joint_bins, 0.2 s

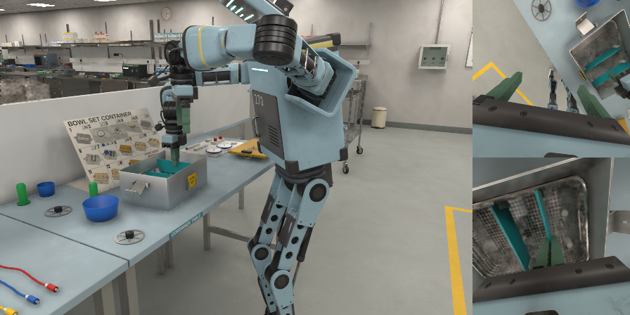R joints 98 21 -109 97 86 -71 115, 428 -68 99, 0 0 -100, -61 -79 0, 3. L joints 127 44 -111 107 108 -83 58, 432 218 304, 0 0 -100, 0 -100 0, 110. Torso joints 507. Base. Camera 577 1258 510, -28 -92 -28, -96 29 1

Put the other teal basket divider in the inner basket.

124 127 127 126 125 130 128 0 128 128 128 128 128 128 128 255 128 128 128 128
